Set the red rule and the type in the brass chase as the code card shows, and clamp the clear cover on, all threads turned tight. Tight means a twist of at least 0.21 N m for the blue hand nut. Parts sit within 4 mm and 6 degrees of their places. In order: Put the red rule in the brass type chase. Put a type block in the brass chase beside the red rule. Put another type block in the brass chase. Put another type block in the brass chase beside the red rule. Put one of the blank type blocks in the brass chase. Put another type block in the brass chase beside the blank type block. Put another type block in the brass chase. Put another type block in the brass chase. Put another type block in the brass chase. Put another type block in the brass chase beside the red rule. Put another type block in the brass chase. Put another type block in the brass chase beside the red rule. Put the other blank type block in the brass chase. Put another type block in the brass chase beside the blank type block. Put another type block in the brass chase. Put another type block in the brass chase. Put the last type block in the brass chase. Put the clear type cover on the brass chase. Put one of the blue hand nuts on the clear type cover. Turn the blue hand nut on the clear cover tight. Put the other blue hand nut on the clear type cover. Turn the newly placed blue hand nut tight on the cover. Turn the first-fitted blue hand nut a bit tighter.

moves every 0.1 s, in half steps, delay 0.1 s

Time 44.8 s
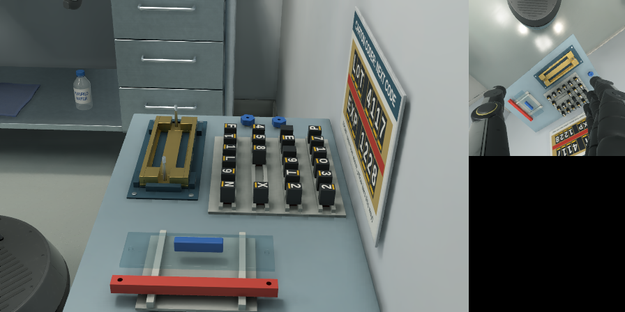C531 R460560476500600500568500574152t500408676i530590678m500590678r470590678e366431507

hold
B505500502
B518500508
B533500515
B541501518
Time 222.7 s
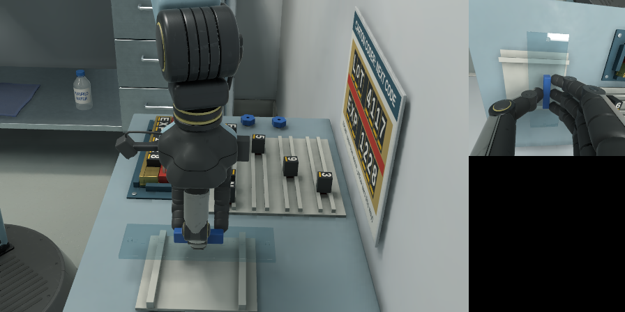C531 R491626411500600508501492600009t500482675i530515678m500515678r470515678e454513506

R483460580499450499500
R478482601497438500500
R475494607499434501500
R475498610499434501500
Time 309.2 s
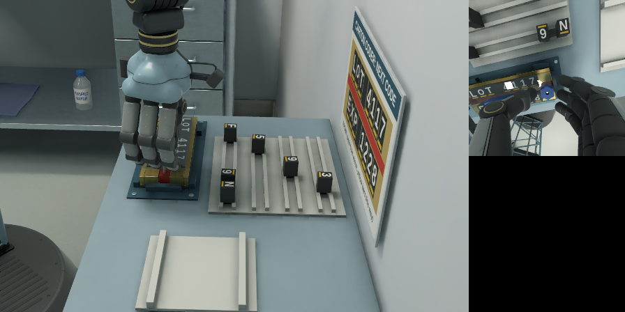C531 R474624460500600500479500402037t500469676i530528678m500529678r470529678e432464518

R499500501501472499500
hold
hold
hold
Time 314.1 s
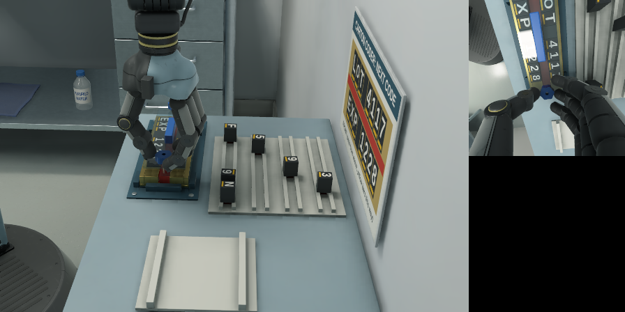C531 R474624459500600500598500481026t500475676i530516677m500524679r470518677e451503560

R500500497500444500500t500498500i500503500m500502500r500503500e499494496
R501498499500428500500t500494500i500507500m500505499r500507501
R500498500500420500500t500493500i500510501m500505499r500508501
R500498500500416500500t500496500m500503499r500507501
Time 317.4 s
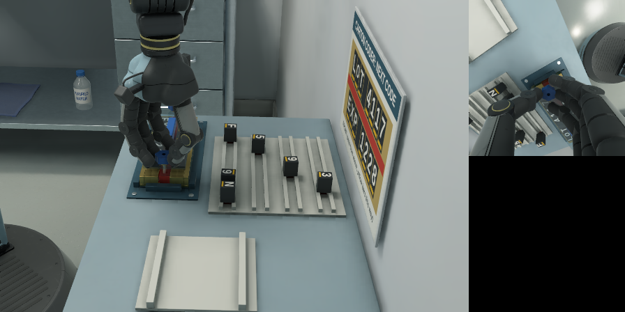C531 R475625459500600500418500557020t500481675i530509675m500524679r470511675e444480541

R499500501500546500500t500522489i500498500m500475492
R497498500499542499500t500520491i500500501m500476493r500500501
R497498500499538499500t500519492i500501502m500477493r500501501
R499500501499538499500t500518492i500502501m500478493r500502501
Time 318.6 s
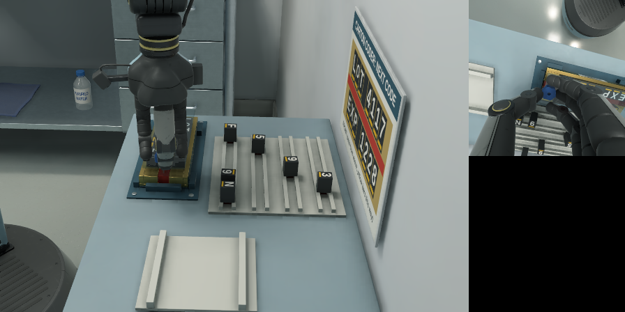C531 R474625459500600501486499599021t500481675i530508675m500526680r470509675e447488548

R497500500499528499500t500515494m500479494
R497500500500518500500r500499500
R494500500500514500500m500479493
R494500500499514501500
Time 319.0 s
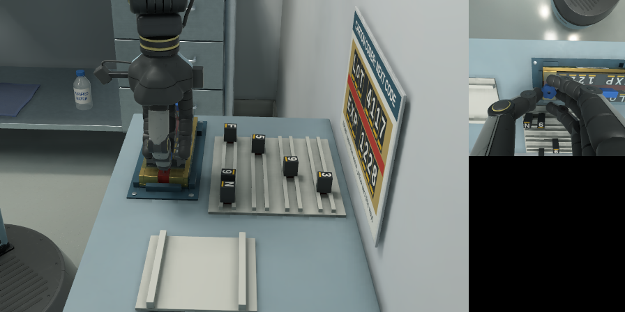C531 R475625459500600500506499600022t500481676i530508675m500526680r470510675e448490549

R493500501499512501500
R493500501500514500500t500514494m500481494r500501500
R492500500500522500500
R490500501500532500500t500513495e505516514
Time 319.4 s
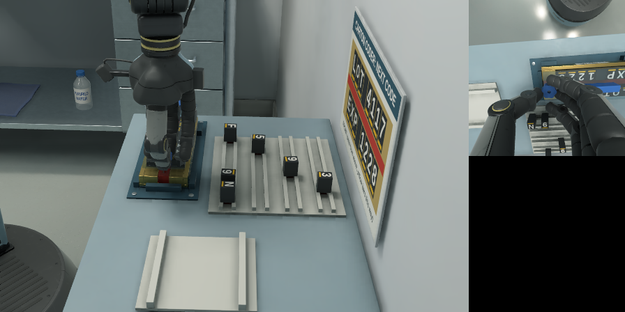C531 R475625459501600500516500599020t500481675i530508675m500524679r470509675e448490550

R491500503501536501500e505518514
R490500504501536501500t500514495
R490500504500536500500
R490500504499536501500
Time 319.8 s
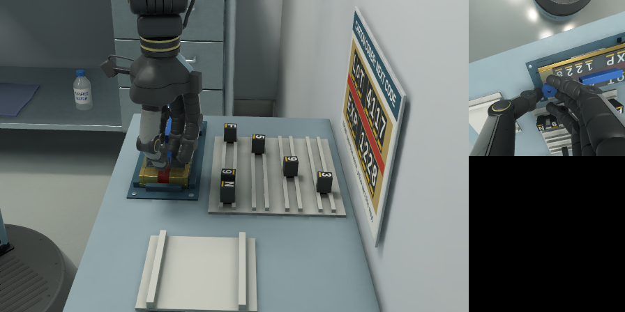C531 R475625458501600500538499592020t500481675i530507675m500524679r470510675e449493552

R491502505500528503500
R494502506501520501500t500513495
R494502506500514500500t500512495i500502500m500483494r500501500
R496502504500512500500
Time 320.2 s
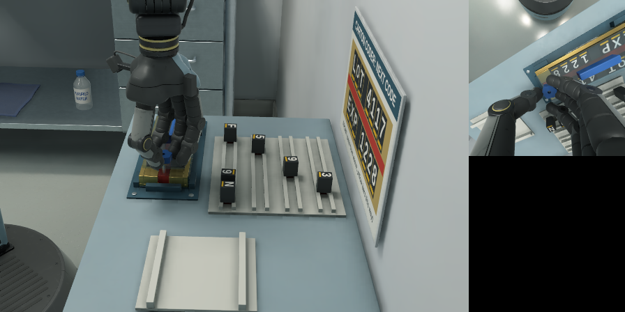C531 R474625458500600500556500583021t500481676i530507675m500524680r470510675e449495553

R496502504500512500500
R497502503500514500500t500513494
R497500503500522500500t500515494i500499500m500482494r500499500
R497500503501530501500t500516493i500498500m500481494r500498499
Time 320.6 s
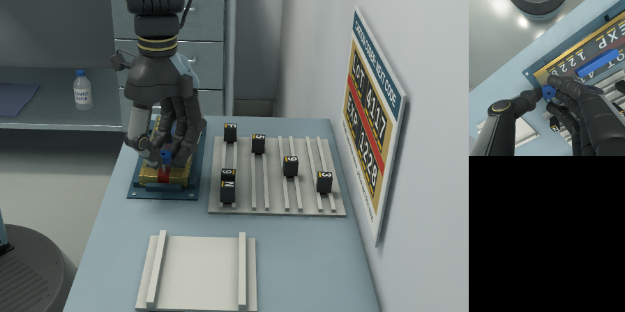C531 R474625458501600500564500577021t500480676i530509675m500524679r470511675e449496554

R497502503501536501500t500518492i500497499m500480493r500497499
R497502503500536500500
R499500501500536500500t500517493
R500502503500536500500i500499500
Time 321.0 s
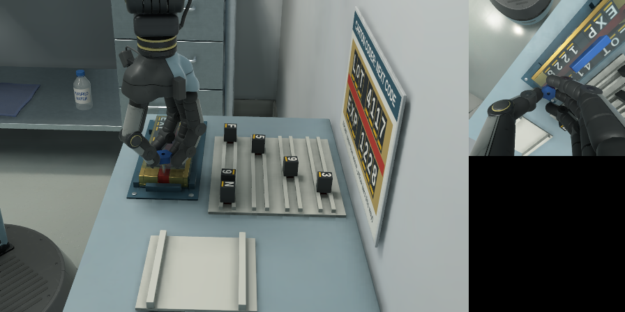C531 R473625459500600500580500560020t500481675i530507674m500524679r470508675e450497555

R501502501500528500500
R500502503500520500500
R499502501499514501500
R499502501499514501500t500516494i500501500m500481494
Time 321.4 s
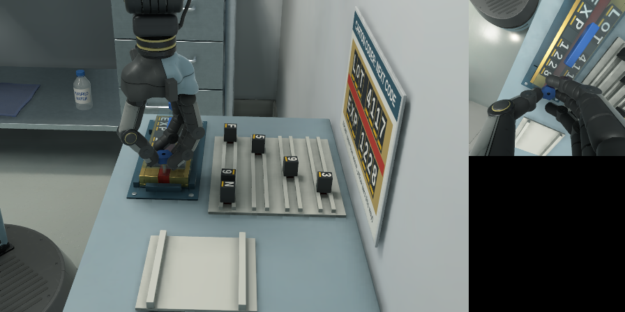C531 R473625459500600501590499543021t500481675i530506674m500525679r470508674e450499556

R500500500500498500500
hold
Rm500479493r500501500
hold
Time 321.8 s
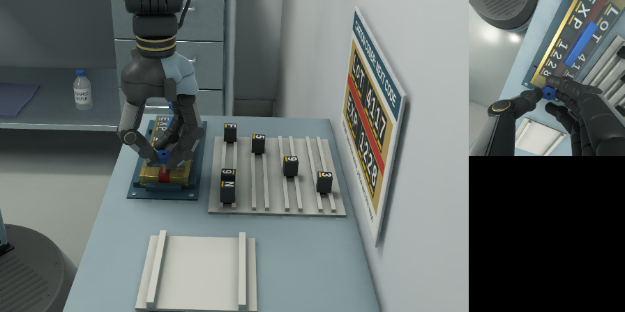C531 R473625459500600501590499543021t500481676i530507674m500525680r470508674e450499556

hold
R500500500500510500500t500515494
R500502500499516501500m500479493
R500502500499512501500
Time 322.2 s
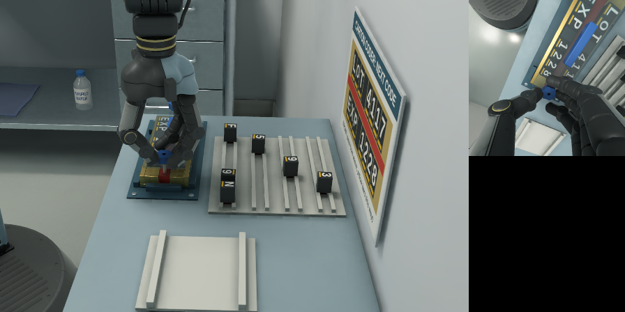C531 R473625459501600501591499541021t500481676i530507674m500525680r470509674e450499556

Rm500481494
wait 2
R500500500t500507497m500490497
Rt500499500m500499500
Ri500501500m500501500r500501500
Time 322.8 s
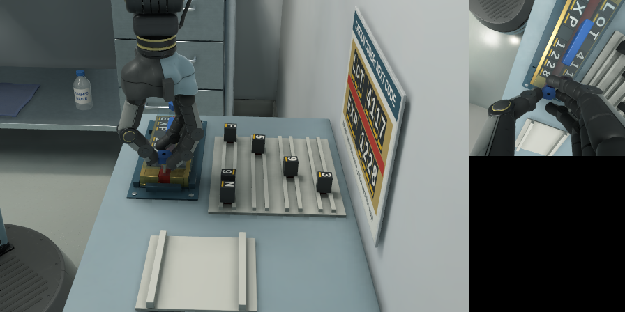C531 R473625459500600500593500537021t500481676i530507674m500525680r470509674e450499557

R500498500
Rt500500499i500502500m500501500r500502500
R500494500500500500500t500499500i500502500r500502500
R498476504500490500500t500496500i500506501m500504500r500506501
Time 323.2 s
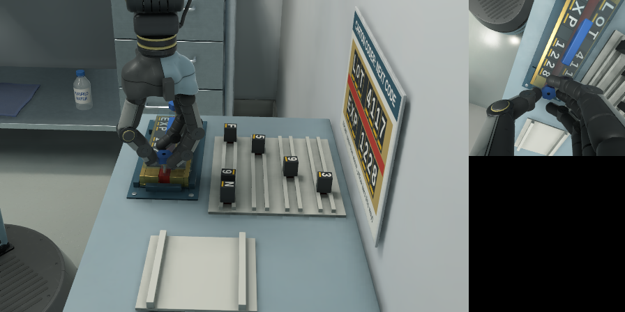C531 R473625459500600500593500536026t500478676i530508674m500527680r470510674e450499557

R498458510500476500500t500491499i500515502m500506498r500513502
R500466520500448500500t500491500i500517503r500515503
R502484528500424500500i500514503m500502499r500513503
R502498534500412503500i500508502m500499500
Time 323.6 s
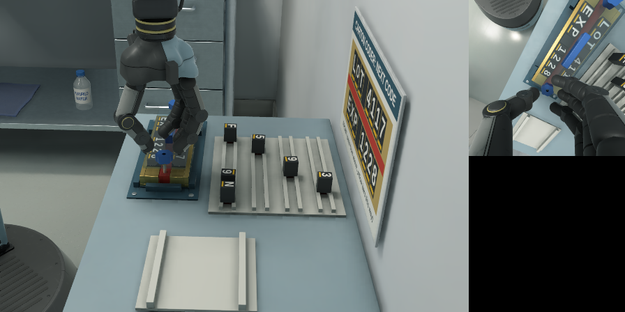C531 R473619461500600500585500553036t500472675i530520676m500532678r470520676e447493559

R501498535500410503500t500499500i500504501m500497500
R499500537500408500500m500496500r500502500
R499500534500408500500e480464505
R502500534500408500500i500501500e482468504
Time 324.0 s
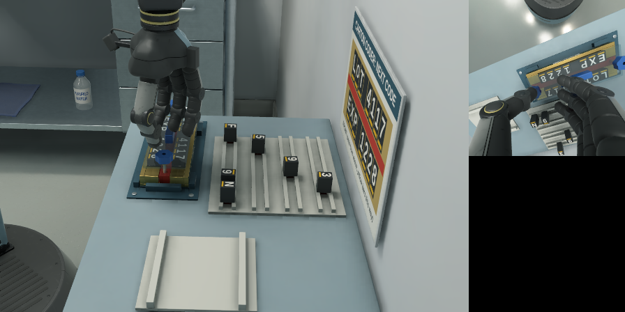C531 R473618469500600500534500594038t500469676i530527678m500530678r470527678e443485560

R501500535501408501500
R502498537501406501500
R501498535500404500500
R502500537500404500500
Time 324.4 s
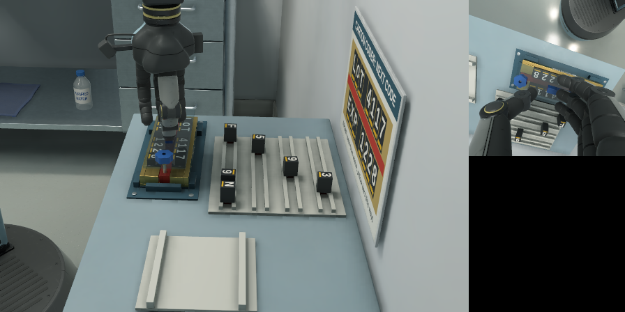C531 R474619476500600500467500595036t500469676i530528678m500528678r470528678e439478560

R499500537500404500500
R499500537500404500500
R501498538500402500500
R501500538501400501500
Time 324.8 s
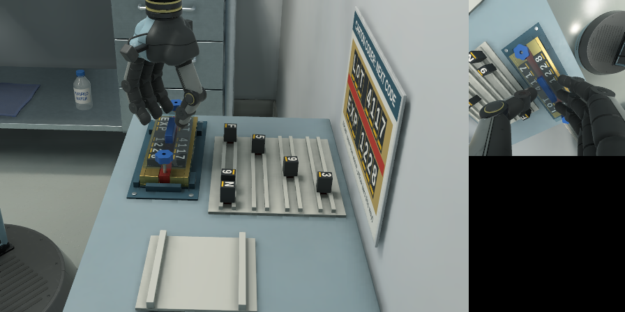C531 R474619484500600499414501551036t500469676i530528678m500528678r470528678e434469557

R501500538501400501500
R501500538500398500500
R501498538500398500500
R501500541500394500500
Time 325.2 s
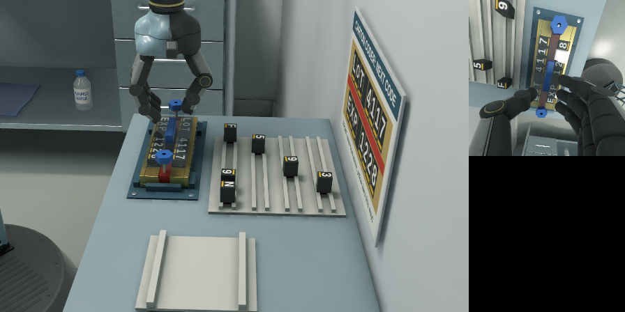C531 R474619492500600500402500479036t500469676i530528678m500528678r470528678e429461552

R501500541501392501500
R501500541501392501500
R501500541500396500500
R501500538500404500500
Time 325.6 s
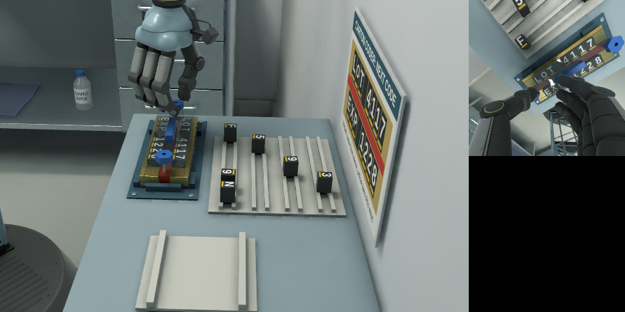C531 R474618501500600500445500416036t500469676i530528678m500528678r470528678e425455546

R501500533501414501500
R501502524501434501500e496494490
R500506517501456501500e501502507
R498506510500478500500e504504510
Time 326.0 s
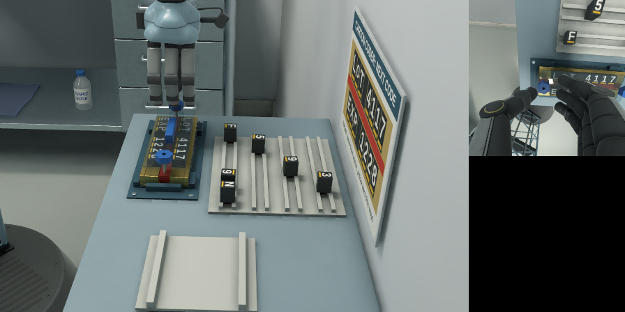C531 R475619507500600500505500400036t500469676i530528678m500528678r470528678e422452542

R500502503501492499500e501502504
hold
R499500499
hold
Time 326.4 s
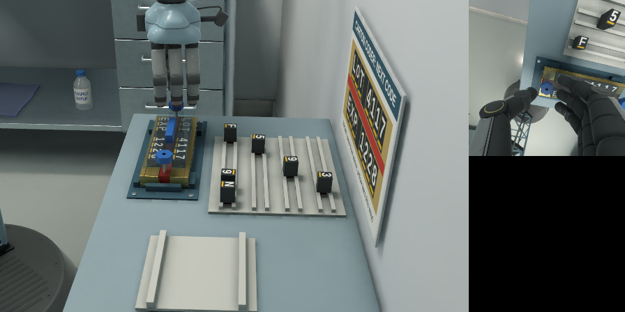C531 R475619509500600500515500401036t500469676i530528678m500528678r470528678e423453543

hold
hold
R499500499
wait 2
R500512500499498501500
R501522501499496501500
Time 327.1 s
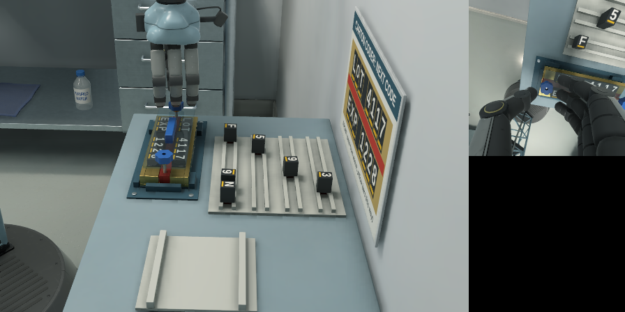C531 R474619509500600500515500401036t500469676i530528678m500528678r470528678e423453543

R501526501500496500500
R500518500
R497510500
hold
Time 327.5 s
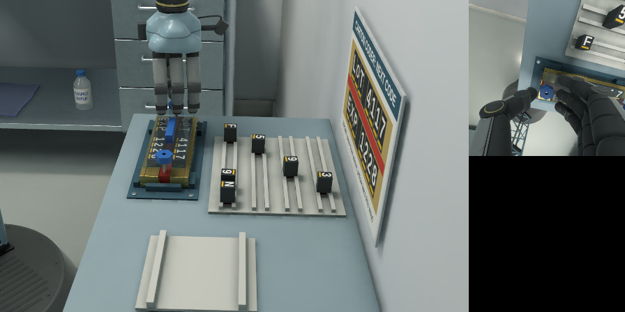C531 R475624509500600500517500401036t500469676i530528678m500528678r470528678e426456542

hold
hold
R500500500t500501500i500498500m500498500r500498500
R500502500t500505500i500495500m500494500r500495500
R500502500500502500500t500508500i500491500m500491500r500491500
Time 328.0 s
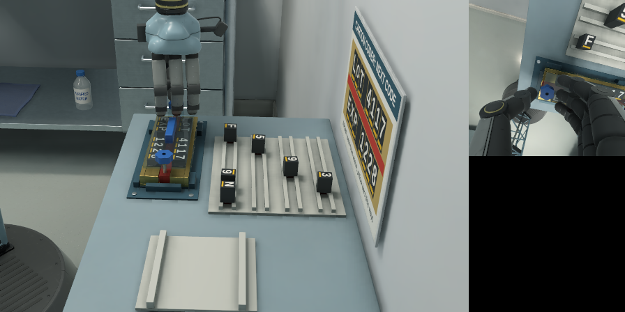C531 R474624509500600500517500401036t500469676i530528678m500528678r470528678e426456542

R500500500500504500500t500511500i500489500m500489500r500489500
R500500500500506500500t500510500i500495500m500494500r500495500
R500500503500510500500t500499500i500495500m500500499r500495500
R500500503500518500500t500505498i500498499m500494498r500498499
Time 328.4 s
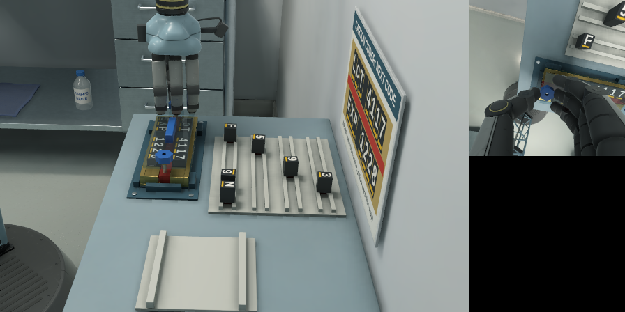C531 R475625509500600500515500401022t500477676i530518678m500522679r470518678e426456542

R500500503500526500500t500516493i500493497m500487495r500493497
R501500501500544500500t500526488i500488495m500481494r500488495
R500500500500562500500t500527487i500488495m500479492r500488495
R501498499500574500500i500491497m500478493r500491497
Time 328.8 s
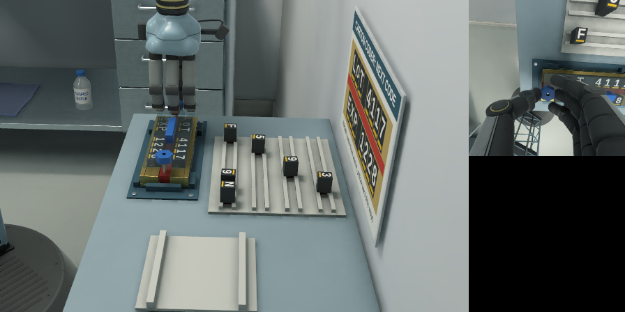C531 R475625510500600500494500400021t500479675i530512676m500523679r470512676e427457546

R500500497500580500500m500476492
R502500496500582500500t500524489
R502498496500582500500
R502498496501580499500t500522489
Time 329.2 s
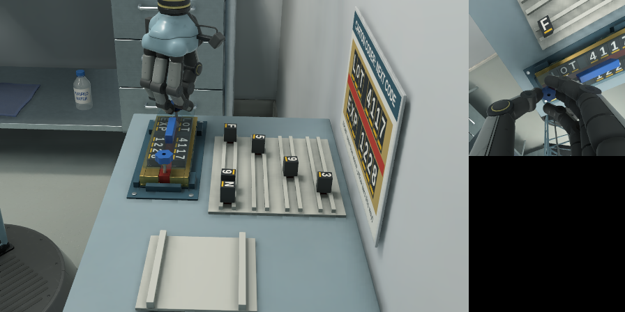C531 R475625510500600500442500418020t500481675i530504673m500525679r470504673e428461555

R500498497500580497500t500521491i500501501m500478493r500501501
R500500497500582497500t500519491
R500500497501582499500t500518492i500502501m500479493r500502501
R500500497501580499500t500517493i500502501m500480494r500502501
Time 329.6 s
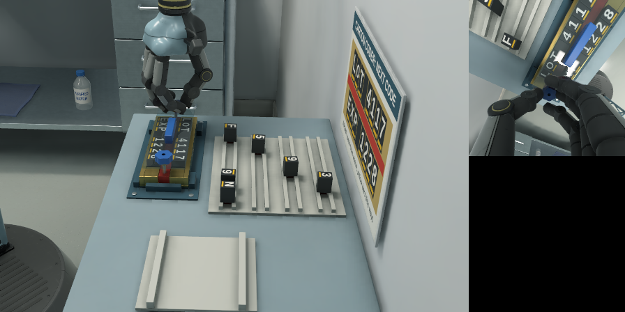C531 R475625509500600500407500464020t500482675i530504673m500525679r470504673e429465564

R500500497500580500500t500516493i500502501r500502501
R500500497499580499500t500515494i500502501r500502501
R500500497500580497500m500478493
R499500499500580497500t500514494i500502500m500479493r500502500
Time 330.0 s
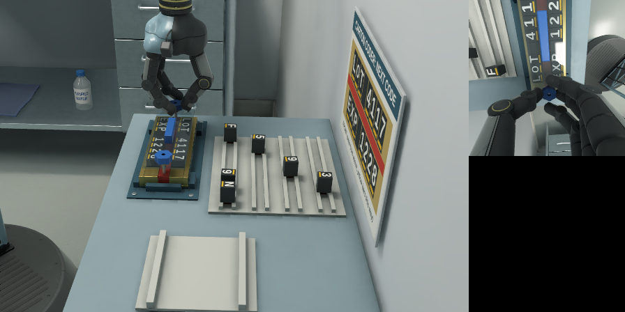C531 R476625508499600500402499522020t500481675i530506674m500525679r470506674e430471572

R499500499499582499500
R499500499499582499500t500514494i500501500r500501500
R499500499499580499500m500479493
R497500497501580499500t500516493i500499500m500478493r500499500
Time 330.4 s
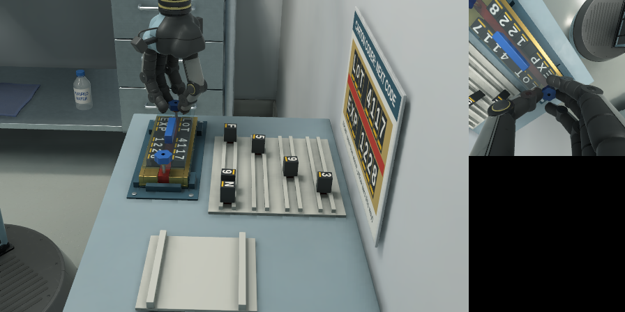C531 R475625508500600500431500573021t500481675i530508674m500525679r470508674e431476578

R497500500500580500500t500517493
R497500500499582499500i500498500m500477493r500498500
R497500500499578499500e501528533
R497500500499564499500
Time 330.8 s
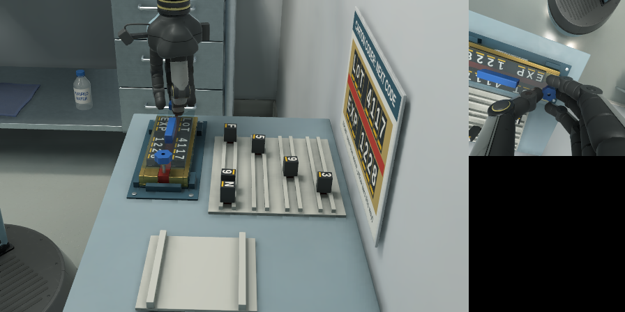C531 R475625508500600500483500598021t500481675i530507674m500525679r470507674e432481584

R499500499500546500500t500516493i500501500m500479493r500501500
R500500500500528500500t500514494m500481494
R500500500500518500500t500513495i500502501r500502501
R500500500500492500500
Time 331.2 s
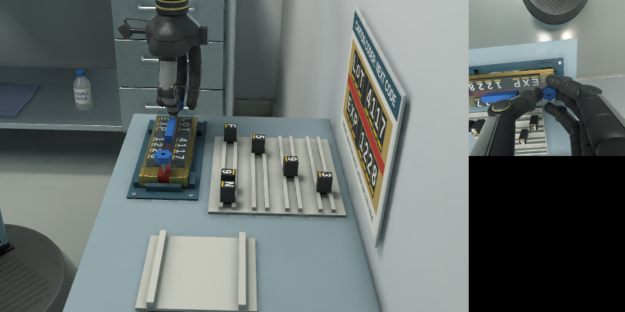C531 R475625508500600501517499598021t500481675i530507674m500525680r470506674e432484587

hold
Rm500479493
hold
hold
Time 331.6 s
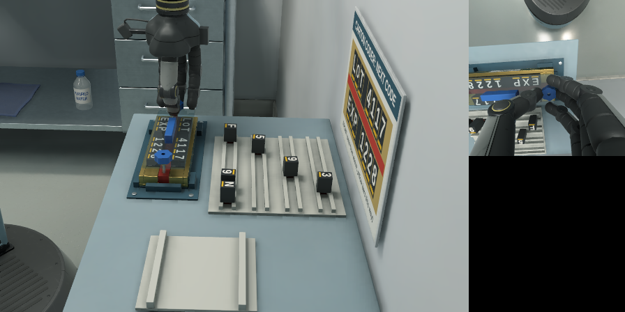C531 R475625508500600501513499599021t500481675i530508675m500525680r470508675e432483586

R499500499497508500500t500512495i500501500r500501500
R499498499497512500500t500511496m500480494
R500498500497512500500m500482494
R499500499500512500500m500480493
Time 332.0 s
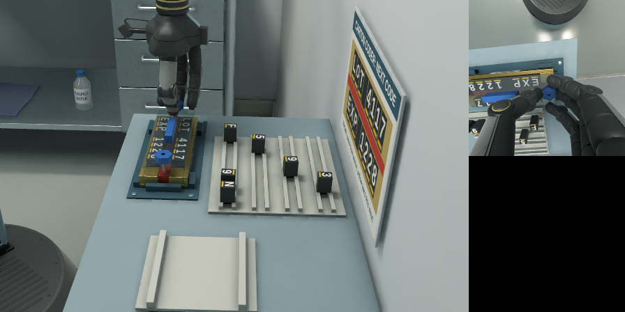C531 R475625508500600500518500598021t500481676i530508675m500525680r470508675e432484587

hold
hold
R500498500t500509497m500485496
Rt500503499m500495499
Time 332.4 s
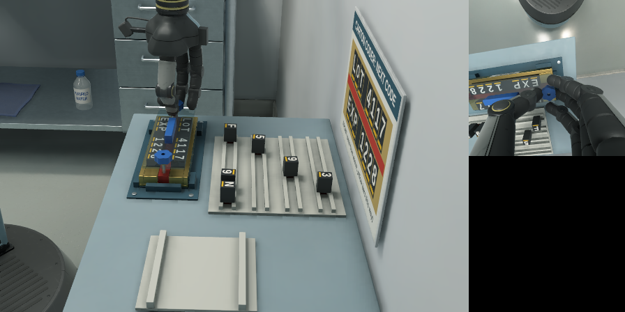C531 R475625508500600500522500598022t500480676i530509675m500525680r470509675e432484587

R500498500t500499500m500501500
Ri500501500r500501500
R499496499t500499500i500502500m500501500r500502500
R499492499
R500480500t500497499i500504500m500502499r500504500
R499462499t500493499i500511501m500505498r500511501
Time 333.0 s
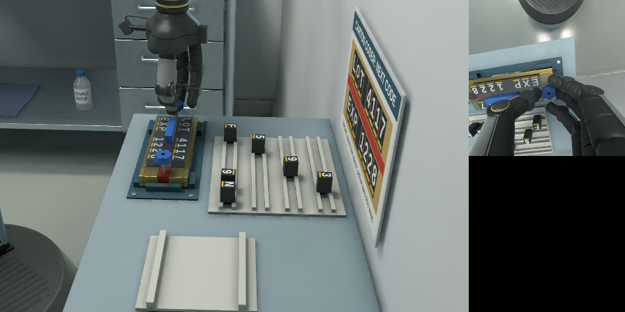C531 R475624508500600500523500597026t500478676i530510675m500528680r470510675e431484588

R499438493t500490500i500516502m500507498r500516502
R499420484t500489500i500518502m500508499r500518502
R501412472t500488501i500517502m500508500r500517502
R499414462t500488500i500515501m500509500r500515501
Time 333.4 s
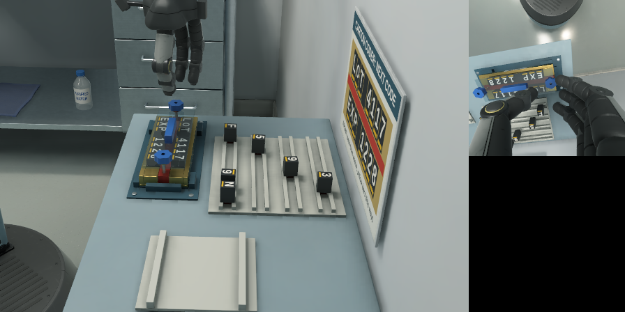C531 R474610505500600500523500597043t500469676i530527677m500535678r470527677e427477588

R498426460t500487500i500514501m500510500r500514501
R498440463t500487500i500513500m500511500r500513500
R499456473t500487500i500512500m500512500r500512500
R500470483i500509500r500509500
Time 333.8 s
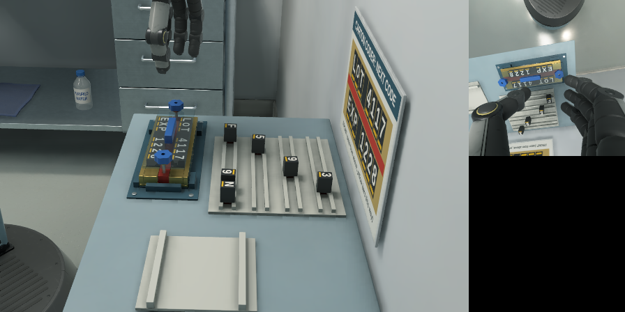C531 R474595498500600500523500597068t500455676i530543678m500546678r470543678e423469584

R500484492i500506500m500504500r500506500
hold
Rm500499500
hold
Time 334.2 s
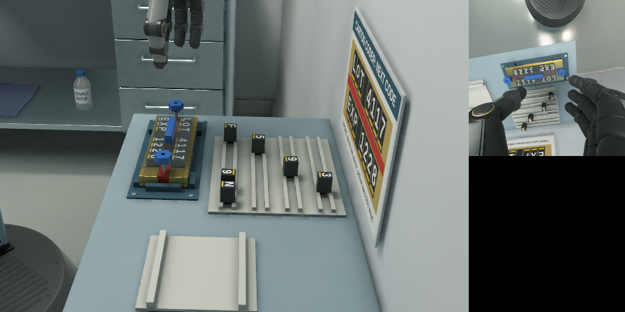C531 R474592496500600500523500597081t500448676i530550678m500552678r470550678e422467583

hold
hold
hold
hold
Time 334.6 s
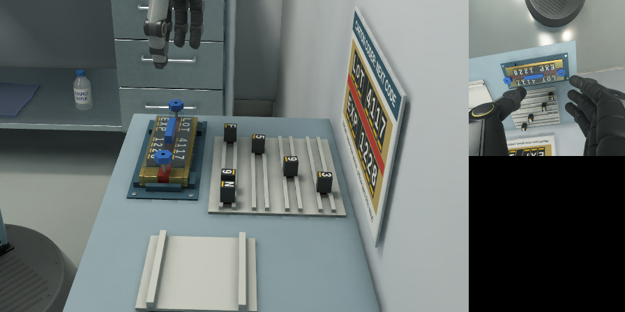C531 R474592496500600500523500597080t500448676i530550678m500551678r470550678e422467583

hold
hold
